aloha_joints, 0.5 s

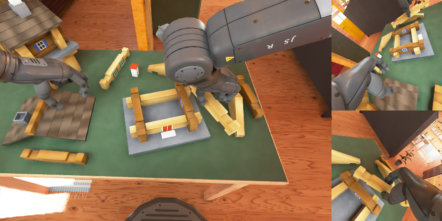R joints 134 16 -116 117 -85 96 -30, 432 -105 109, 0 0 -100, 51 -86 0, 18, tips 15 31 124, 23 63 125, 7 63 125, -10 42 56, -22 42 51. L joints 130 80 -111 126 99 -57 1, 419 257 119, 0 0 -100, -70 71 0, 48, tips 15 -16 124, 24 -78 125, 7 -78 125, -9 -40 66, -21 -39 59. Torso joints 171. Base. Camera 161 3 458, 55 1 -83, 2 -100 0
[2.268, 1.398, -1.931, 2.205, 1.722, -0.994, 0.010, 0.50, 0.015, -0.016, 0.124, 0.024, -0.078, 0.125, 0.007, -0.078, 0.125, -0.009, -0.040, 0.066, -0.021, -0.039, 0.059, 2.335, 0.287, -2.021, 2.037, -1.484, 1.673, -0.521, 0.18, 0.015, 0.031, 0.124, 0.023, 0.063, 0.125, 0.007, 0.063, 0.125, -0.010, 0.042, 0.056, -0.022, 0.042, 0.051, 0.171, 0.000, 0.000, 0.000]

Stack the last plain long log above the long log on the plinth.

[2.269, 1.398, -1.931, 2.206, 1.722, -0.995, 0.011, 0.50, 0.015, -0.016, 0.124, 0.024, -0.078, 0.125, 0.007, -0.078, 0.125, -0.009, -0.040, 0.065, -0.021, -0.039, 0.059, 2.335, 0.285, -1.977, 2.058, -1.648, 1.567, -0.811, 0.02, 0.017, 0.055, 0.115, 0.022, 0.052, 0.121, 0.006, 0.052, 0.120, -0.011, 0.043, 0.055, -0.022, 0.042, 0.051, 0.171, 0.000, 0.000, 0.000]
